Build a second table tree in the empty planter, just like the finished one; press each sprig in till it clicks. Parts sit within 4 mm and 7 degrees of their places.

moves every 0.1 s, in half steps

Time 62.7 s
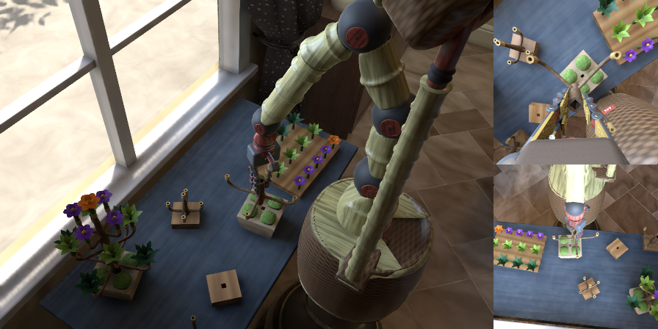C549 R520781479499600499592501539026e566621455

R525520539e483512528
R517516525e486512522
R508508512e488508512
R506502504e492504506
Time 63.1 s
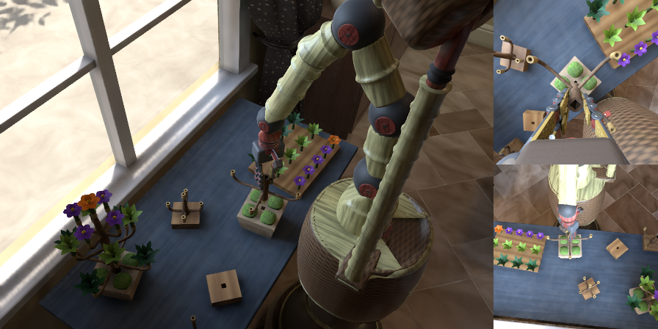C549 R524785485500600500593500537026e565623459

Re495502503
hold
hold
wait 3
R502508499500502500500
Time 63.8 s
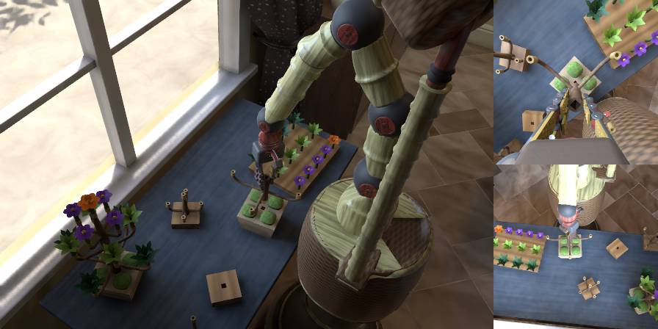C549 R524785485500600500593500537026e564623459

R502520499
R500532500500502500500
R501532502499502503500
R503528501
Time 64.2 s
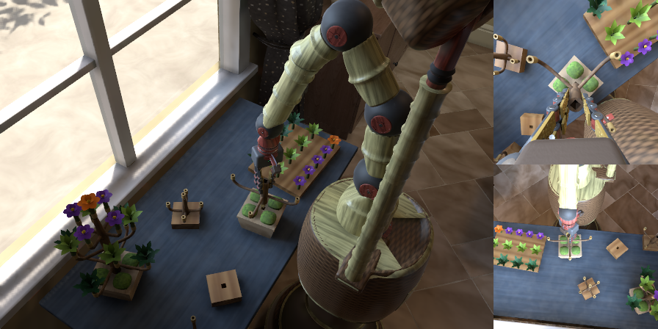C549 R523791485500600500594500535026e559626463

R504520500
R504516498
R502514499
R503508501500500500500
